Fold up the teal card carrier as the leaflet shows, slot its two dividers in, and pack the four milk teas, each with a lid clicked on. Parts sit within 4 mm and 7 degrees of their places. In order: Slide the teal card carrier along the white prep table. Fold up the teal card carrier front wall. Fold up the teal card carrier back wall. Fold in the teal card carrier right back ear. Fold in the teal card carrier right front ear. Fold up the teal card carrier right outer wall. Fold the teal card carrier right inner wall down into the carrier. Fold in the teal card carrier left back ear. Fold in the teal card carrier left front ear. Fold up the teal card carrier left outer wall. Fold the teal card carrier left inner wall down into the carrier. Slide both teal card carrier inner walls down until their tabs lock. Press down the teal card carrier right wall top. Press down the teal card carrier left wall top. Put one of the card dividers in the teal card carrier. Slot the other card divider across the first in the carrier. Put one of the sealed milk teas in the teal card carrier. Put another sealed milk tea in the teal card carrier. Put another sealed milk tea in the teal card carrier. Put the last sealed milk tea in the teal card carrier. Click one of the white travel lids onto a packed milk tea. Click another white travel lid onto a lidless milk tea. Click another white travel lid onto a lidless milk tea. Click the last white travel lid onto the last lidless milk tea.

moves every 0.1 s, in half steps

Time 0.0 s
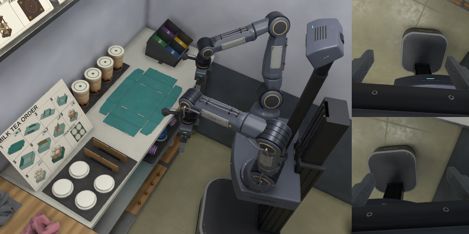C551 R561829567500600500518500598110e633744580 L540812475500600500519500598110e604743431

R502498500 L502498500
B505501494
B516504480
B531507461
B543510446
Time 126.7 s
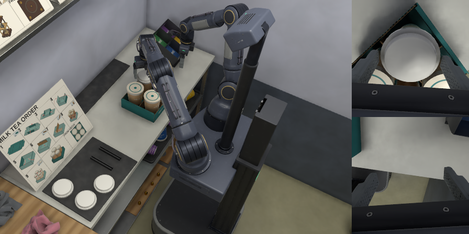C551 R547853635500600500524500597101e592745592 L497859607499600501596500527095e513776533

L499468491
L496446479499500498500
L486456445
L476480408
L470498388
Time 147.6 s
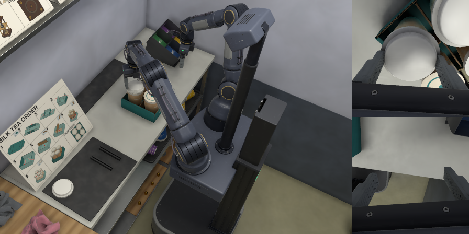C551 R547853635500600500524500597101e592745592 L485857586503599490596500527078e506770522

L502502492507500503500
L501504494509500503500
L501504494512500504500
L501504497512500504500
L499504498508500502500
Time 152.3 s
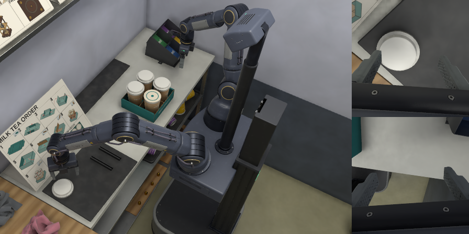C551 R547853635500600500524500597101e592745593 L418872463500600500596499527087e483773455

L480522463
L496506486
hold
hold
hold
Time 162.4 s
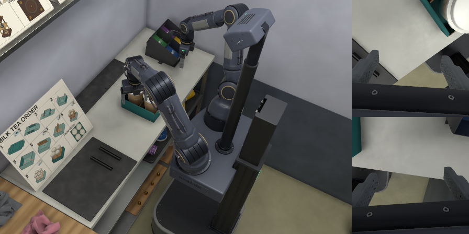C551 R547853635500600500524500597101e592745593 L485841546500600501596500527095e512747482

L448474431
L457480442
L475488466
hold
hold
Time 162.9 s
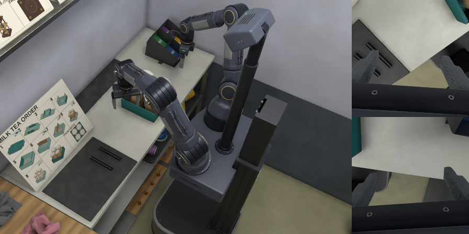C551 R547853635500600500524500597101e592745593 L477837537500600500596500527095e513746474

hold
hold
hold
hold
hold
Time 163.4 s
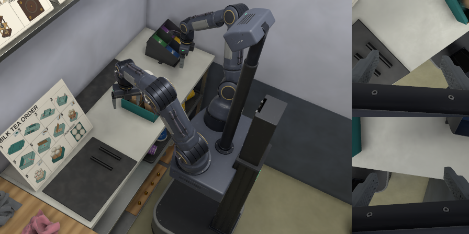C551 R547853635500600500524500597101e592745593 L477837537500600500596500527095e513746474

hold
hold
hold
hold
hold
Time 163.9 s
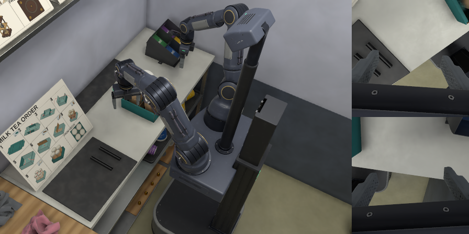C551 R547853635500600500524500597101e592745593 L477838537500600500596500527095e513746474

done
